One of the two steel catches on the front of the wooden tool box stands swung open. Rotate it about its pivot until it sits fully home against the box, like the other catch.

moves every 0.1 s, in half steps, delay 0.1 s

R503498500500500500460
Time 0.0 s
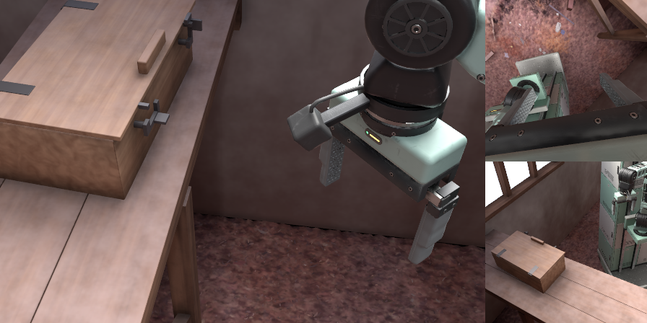C544 R532611347500600500440500580110e608578320

R498502506499502502460
R490508517498504506460
R478516538498510513500
R464526561495514521500
R454534578493518527500
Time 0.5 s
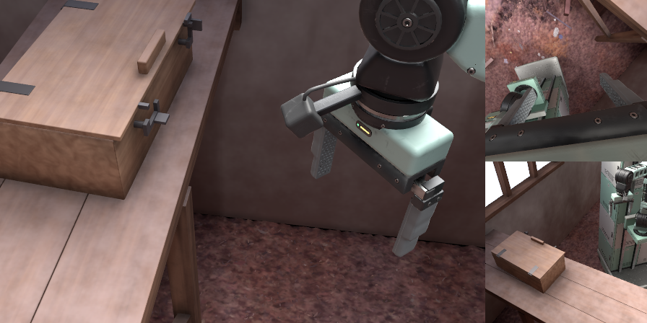C544 R528614352494600499444498583110e607578320

R449538589492522531500
R447538592492524531460
R447538592492524531460
R446538594492522531460
R446536594494524533460
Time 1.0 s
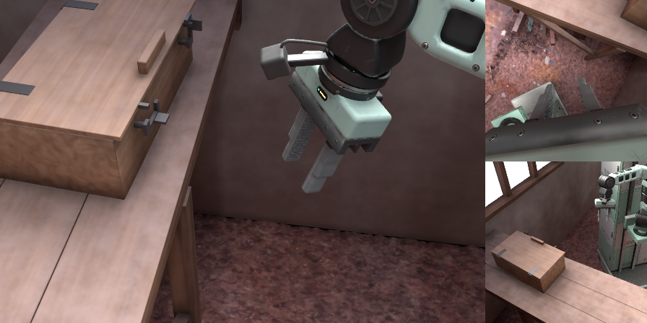C544 R515623375469595495461492592028e599578322

R447538595495524531500
R447536595494524530500
R447536595492524531500
R447536595492524531500
R449538596495526531500
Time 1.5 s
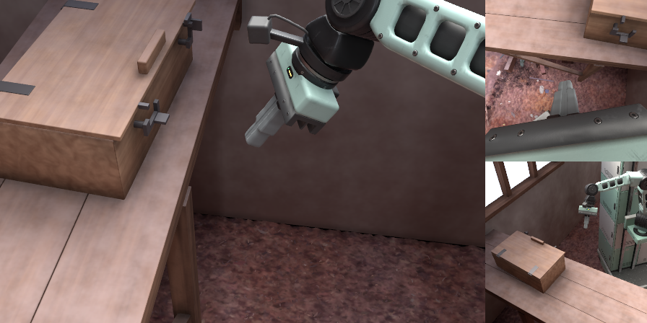C544 R502633399445583499483491598000e584581328

R448538598495526531500
R449536596492526531500
R450534594492524531500
R451532593494524530500
R453532587495524528500
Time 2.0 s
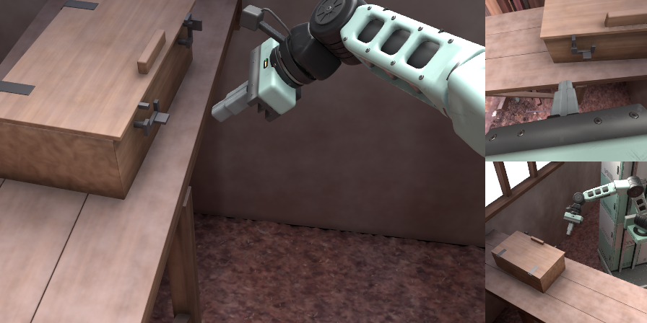C544 R489643423426567508507495600000e570588341

R462526571495520524500
R475518549497514518500
R487506525
R496500509499504504500
hold
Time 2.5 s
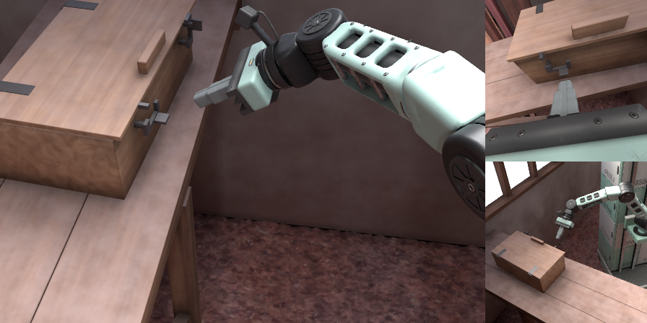C544 R482648437419556516520500598000e564596351

R500498497
hold
R501498498
hold
R504496498
R504496498
R504496498
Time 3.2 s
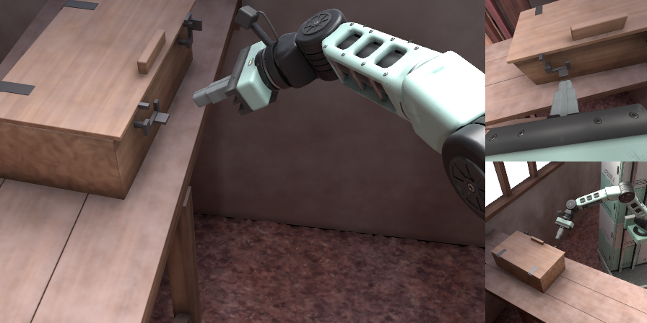C544 R482648437419556517520500598000e564596351

hold
hold
R501500498
R496510502
R487526505
R473548510
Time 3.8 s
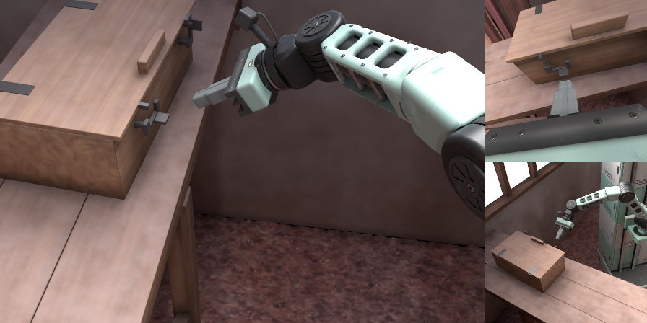C544 R481649437419556517520500598000e563596352

R464564513
R458564514
R457550511
R463528508
R472510505
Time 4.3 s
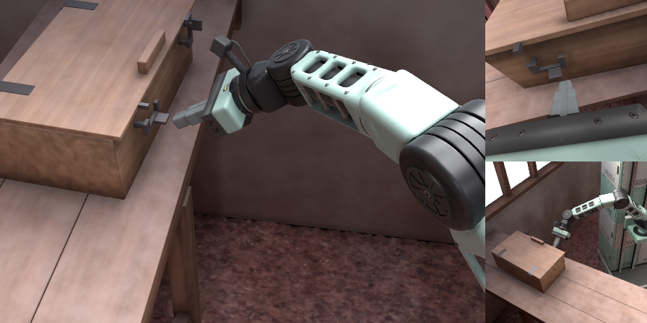C544 R472663441419556517520500598000e556604358

R485486504
R497468508
R504458505
R502458501
R501458496
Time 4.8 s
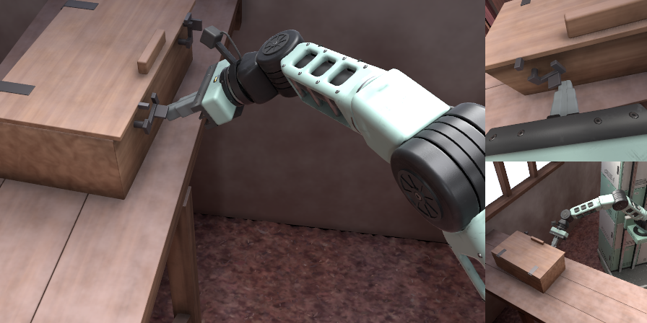C544 R469659442419556517520500598000e554606359

R500458493
R499460487
R498464482
R497470476
R497476473e499488477
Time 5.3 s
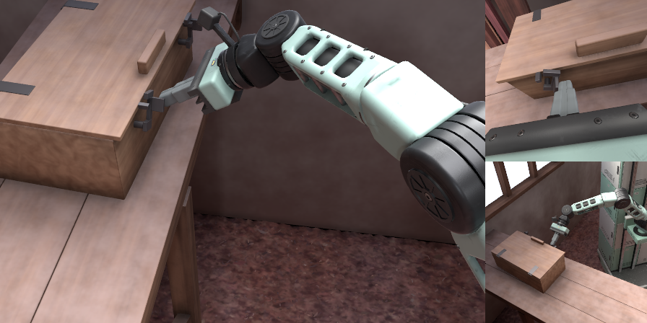C544 R468650440419556517520500598000e556603356

R496486475
R496492478
hold
hold
R501498496
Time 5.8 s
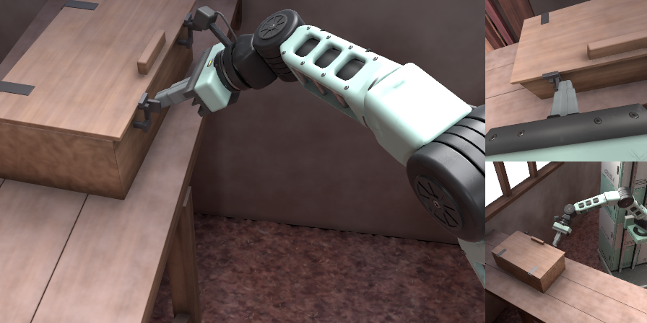C544 R467647435419556517521500598000e556600352

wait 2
R511496498
R526492501500498500500
R553480501
R572470499500500500540
R582460492500500500540
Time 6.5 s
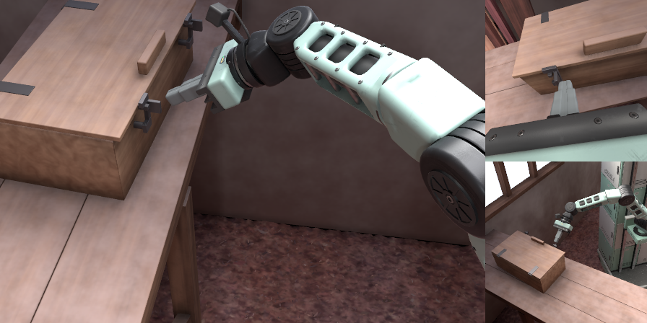C544 R474645435419555517520500598000e559598351

R578458487500500500540
R560466489500500500540
R537478492500500500540
R520490497500500500540
R508494499500500500540
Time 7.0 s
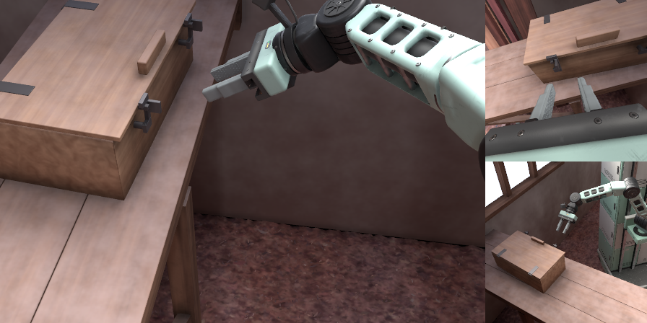C544 R488638433418555517520500598054e569590346

R503496500500500500540
R501496498500500500530
hold
hold
hold
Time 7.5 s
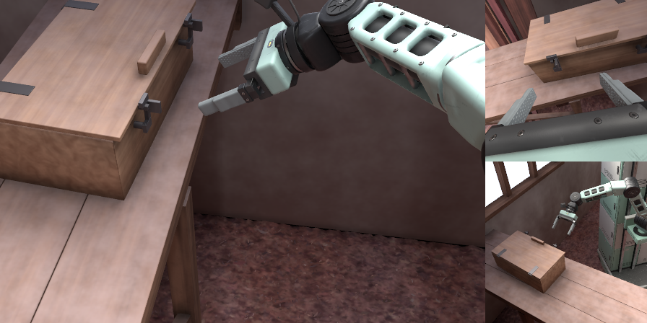C544 R488637433419555517521500598110e570590346

hold
hold
hold
hold
hold
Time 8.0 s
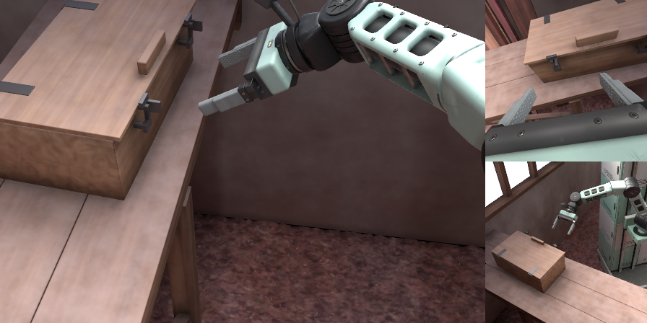C544 R488637433419555517521500598110e570590346

done
